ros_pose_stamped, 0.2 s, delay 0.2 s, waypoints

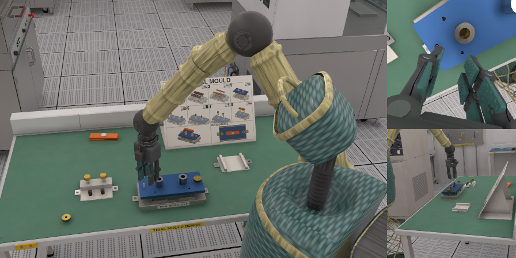R 672 -22 133, 0 0 -100, -99 -14 0, 34. Base. Camera -223 731 1122, 56 -61 -56, -73 -69 3
pose: {position: {x: 0.6717, y: -0.0216, z: 0.1328}, orientation: {x: 0.756, y: -0.654, z: -0.001, w: 0.002}}
gripper: {position: 0.0338}
base: {forward: 0.0000, left: 0.0000, turn_left: 0.000}

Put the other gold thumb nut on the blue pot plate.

pose: {position: {x: 0.6972, y: 0.0233, z: 0.1205}, orientation: {x: 0.871, y: -0.491, z: -0.001, w: -0.004}}
base: {forward: 0.0002, left: 0.0000, turn_left: 0.001}
